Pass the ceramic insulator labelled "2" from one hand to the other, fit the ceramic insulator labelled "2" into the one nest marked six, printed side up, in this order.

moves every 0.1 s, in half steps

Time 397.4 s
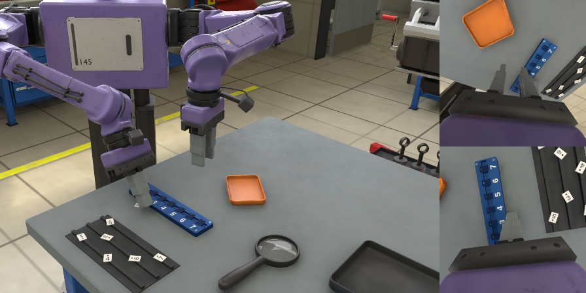C526 R464634450537587466431500428000e369564500 L493612462500600500454500411030e534554536

R500512500
R500510500
hold
hold
R497502503 L500500500
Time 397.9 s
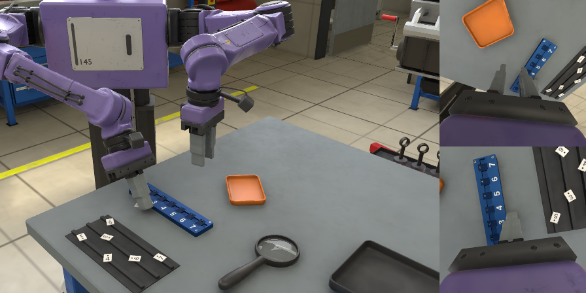C526 R465635450537586465431500428000e370565500 L493612462500600500454500411030e534554536

R492502506
R485502511
R477502517
R466502524
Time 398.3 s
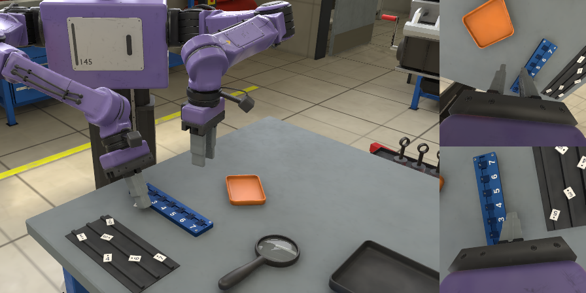C526 R463635451537586465431500427000e367564500 L493612462500600500454500411030e534554536

R460502529502500501500
R457502535
R455502541
R457502542
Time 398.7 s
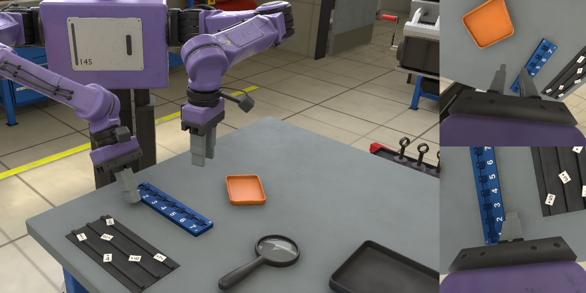C526 R456635456537586465431500427000e360561500 L493612462500600500454500411030e534554536

R457502542
R458502540
R459502539
R465502536
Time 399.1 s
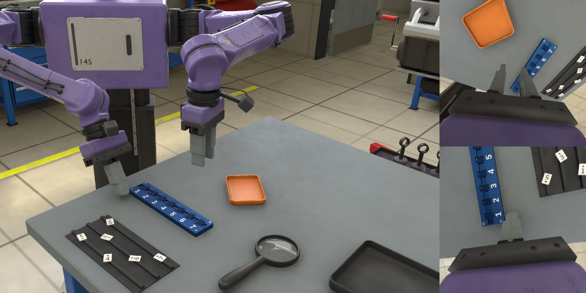C526 R449635463537586465431500427000e352559500 L493612462500600500454500411030e534554536

R470502529
R478502523
R484502515
R489502509
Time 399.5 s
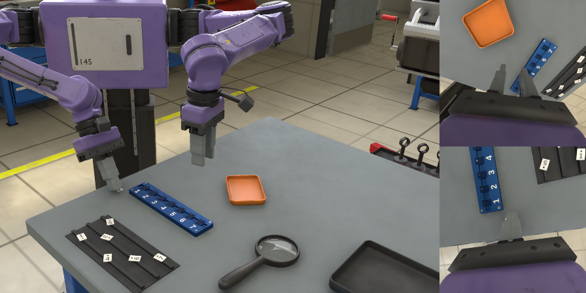C526 R444635467537586465431500428000e347557501 L493612463500600500454500411030e534554536

R492502506
hold
hold
hold
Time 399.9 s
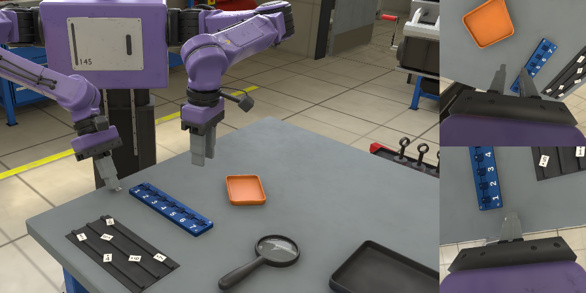C526 R443635468537586466431500428000e346557501 L493612462500600500454500411030e534554536

hold
R500498500
R500492500498500499526
R502486501491500492500
R504478501483500483500
R506480505471500470500
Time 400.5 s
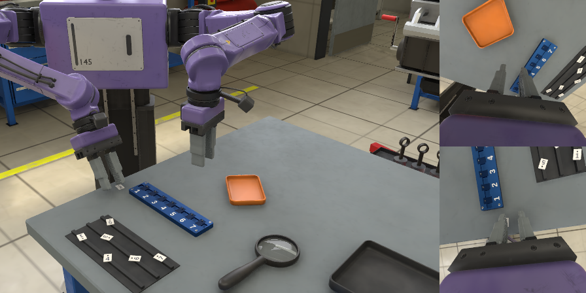C526 R444633468540584462431500428026e344557502 L493613462500600500454500411030e534554536

R506484508461500459500
R507490511458500457500
R505492510461500459500
R506494505469500468500
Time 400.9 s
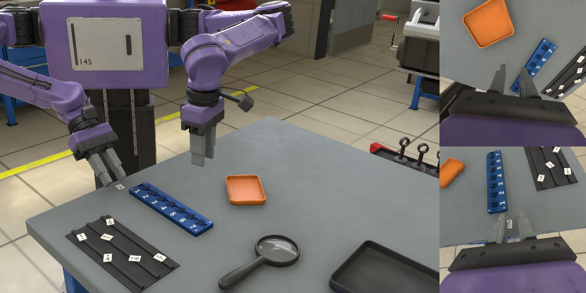C526 R445631470557562446431500428026e335566503 L493612462500600500454500411030e534554536

R505498504478500476500
R503500503485500484500
hold
R500502500
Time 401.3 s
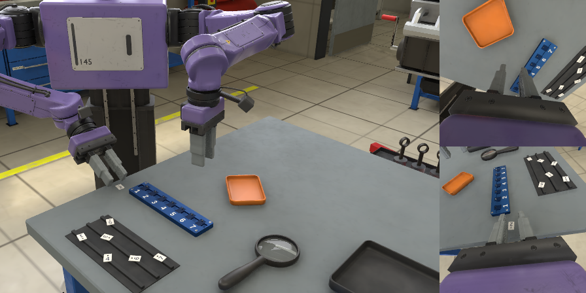C526 R445631470563550440431500427026e332574504 L493612462500600500454500411030e534554536

R500500500497500497500
R500502500
hold
hold
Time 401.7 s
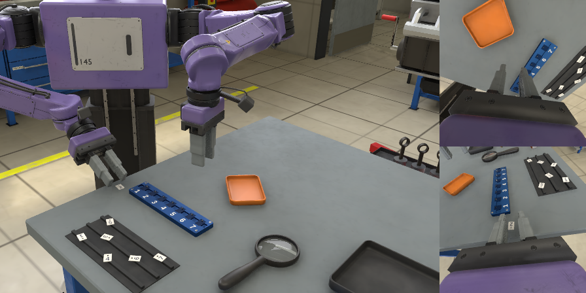C526 R445631470564548440431500427026e332575505 L493612462500600500454500411030e534554536

hold
R505504504502514501497
R509506508502526501500
R511510509500526500500
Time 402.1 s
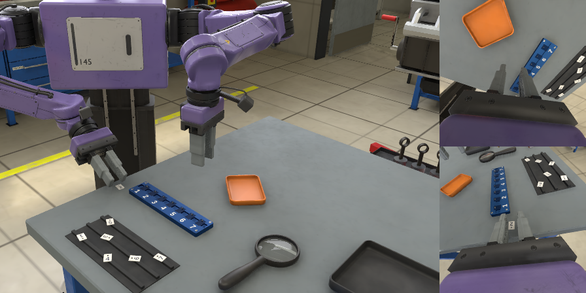C526 R446631471560549436427500432023e334575504 L493612462500600500454500411030e534554536

R508510506
R502510501
R499510502
R499508502500500500497
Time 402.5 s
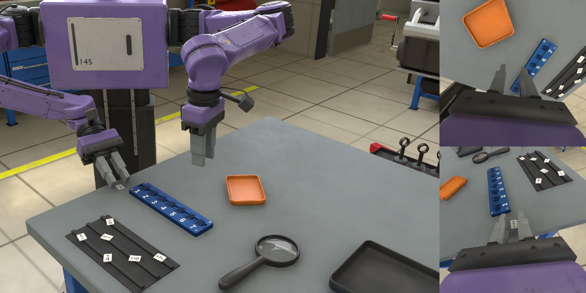C526 R446633471555548432422500437023e338577503 L493612462500600500454500411030e534554536

R502508501500500500497
hold
hold
hold
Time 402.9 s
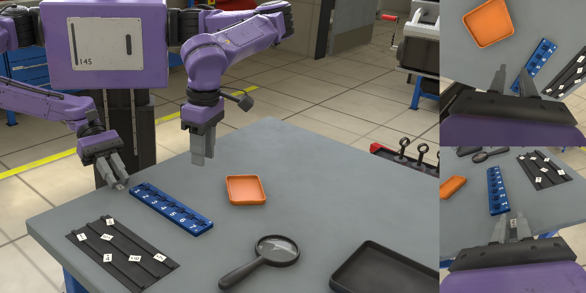C526 R446633472555548432422500437021e338577503 L493612463500600500454500411030e534554536

R500504500502498501497
hold
R502504501502498501497
hold
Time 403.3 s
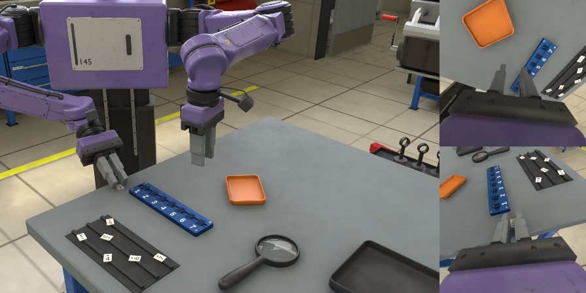C526 R446634472555548432423500437015e338577503 L493612463500600500454500411030e534554536

R502504501501500498497
hold
hold
R500504500502500501500
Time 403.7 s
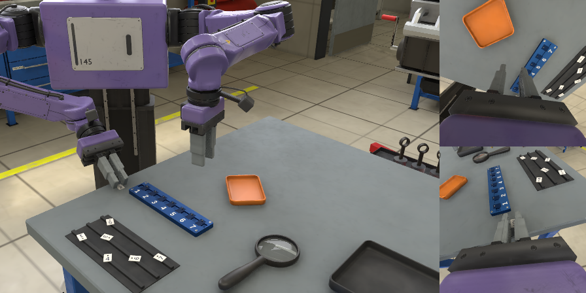C526 R447633472556548432423500437014e338578503 L493612463500600500454500411030e534554536

hold
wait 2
R496504502502498501500
R493504505500496500500
R488504511500492500500
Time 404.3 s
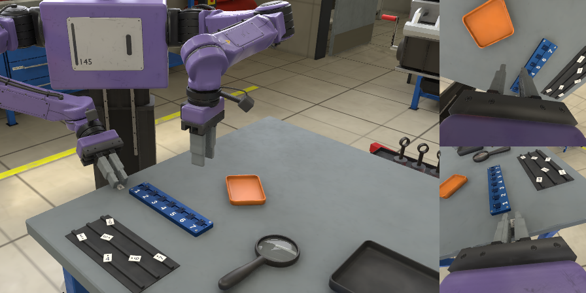C526 R446634472556548433423500436014e337577503 L493612463500600500454500411030e534554536

R487504515501488498500
R486504517503486500500
R486504517502486501500
R486504514502490501500
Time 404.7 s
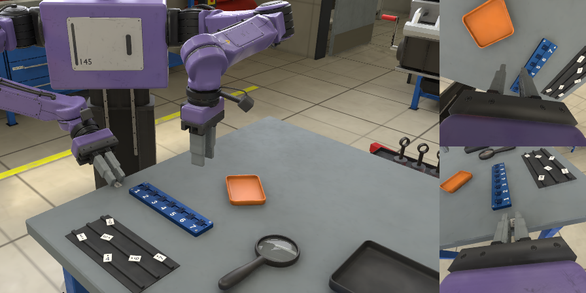C526 R444634475561548437428500431014e332577505 L493612463500600500454500411030e534554536

R488504511502492501500
R491504508502494501500
hold
R496504502
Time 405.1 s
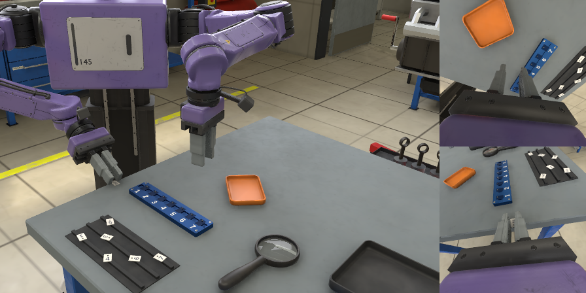C526 R443634476563548439431500428014e330576506 L493612463500600500454500411030e534554536

hold
hold
R497504500
R496504502
hold
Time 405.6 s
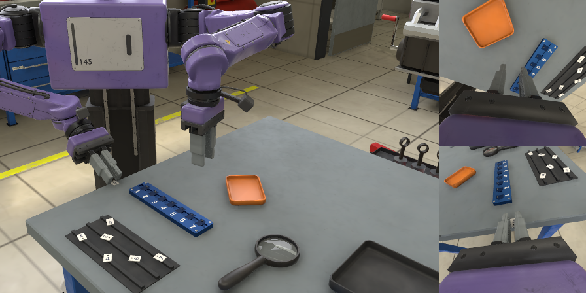C526 R442634476563548439431500427014e329576506 L493612463500600500454500411030e534554536

R499504502503500500505
hold
hold
R498504499500500500500
hold
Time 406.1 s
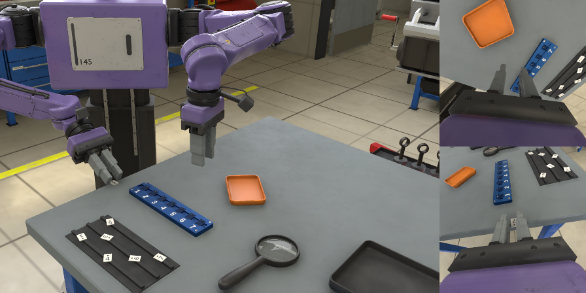C526 R442634477564548440431500427019e329576506 L493612463500600500454500411030e534554536

hold
hold
R497500500
R496498502502502501500
R493498505
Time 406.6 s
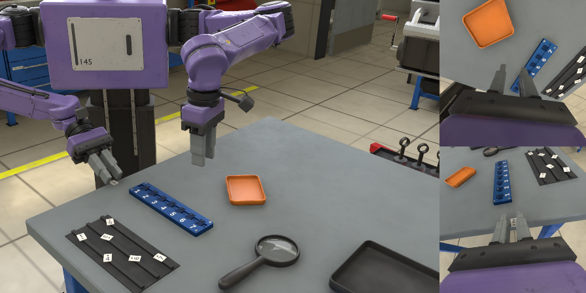C526 R442634477563548440431500428019e329577506 L493613462500600500454500411030e534554536

R491498508
R492502506
R496504502
R500506500
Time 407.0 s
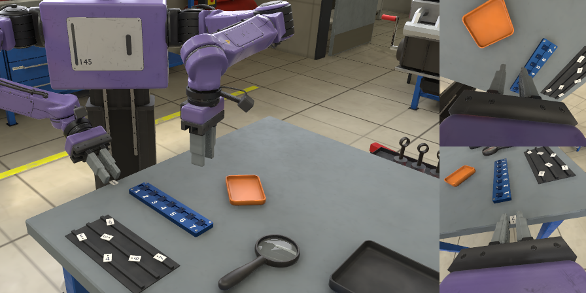C526 R441634478563549439431500428019e328576506 L493612462500600500454500411030e534554536

hold
hold
hold
R500500500500500500497
hold
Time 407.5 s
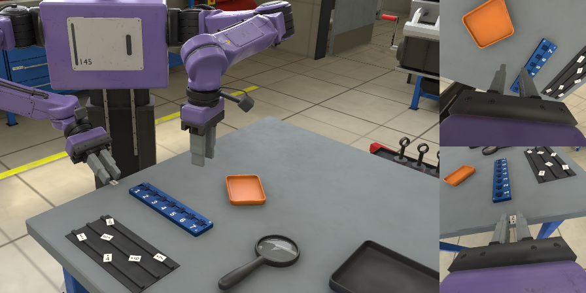C526 R441634478563549439431500428017e328577506 L493612462500600500454500411030e534554536

hold
R500500500500500500497
hold
R500500500500500500497
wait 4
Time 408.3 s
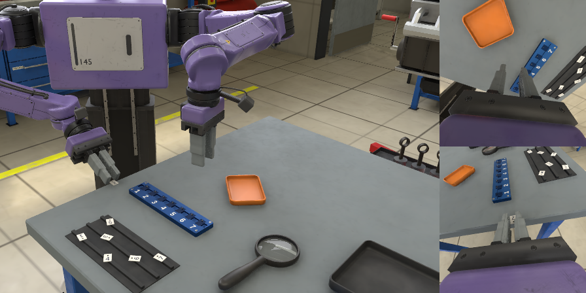C526 R441634478563549439431500428014e328577506 L493612462500600500454500411030e534554536

R499494502 L480504499500508500500
R500486500 L456510496500520500500
R503470497500504500500 L421518491500536500500e464514462
R505456491502510501500 L396524483500550500500
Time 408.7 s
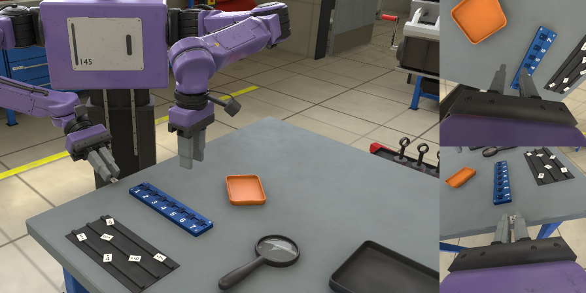C526 R441631477562549439430500429014e328575506 L485614461500600500443500418030e531555533

R517444477502524501500 L373530479500562500500
R527440465503538503500 L362532477500566500500
R534450460502544501500 L367530487499562502500e422522447
R531460463499542502500 L383524495497552500500e433522459
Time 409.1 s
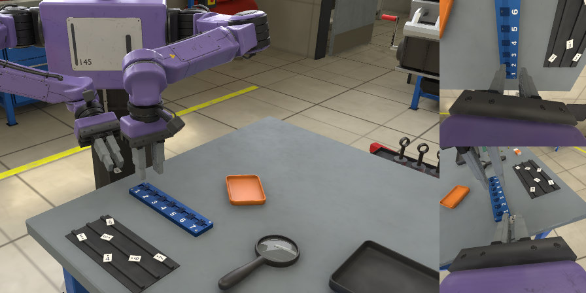C526 R445622472548550428417500444014e337569502 L463619458500600501417501444030e518558522

R522472474497532500500 L413518510497538500500e457520474
R516478485497522500500 L440510518499524502500
R508486491498514499500 L466504518499512502500
R505492494 L481502516
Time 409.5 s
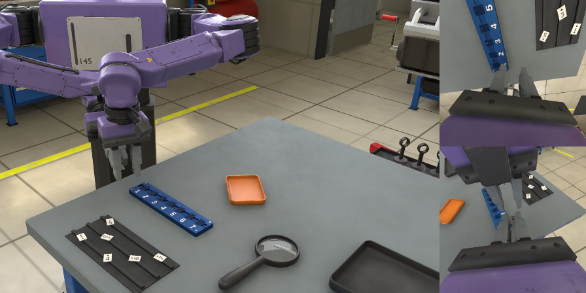C526 R448619469539549422410500456014e347566500 L452621460500600500410500456030e512560519

R503496497 L492500509
hold
hold
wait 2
L496500507498500499491
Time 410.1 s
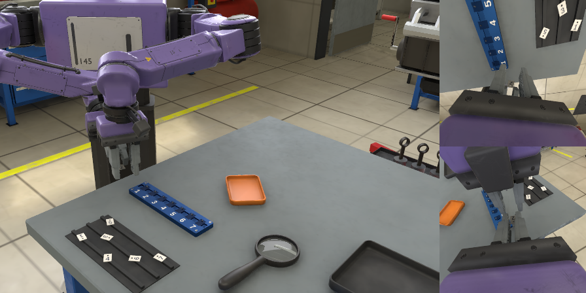C526 R448618469538549422410500456014e348566500 L452621461500600500410500456030e512560519

L494500513
L491500516497500497500
L492500512
L495500509
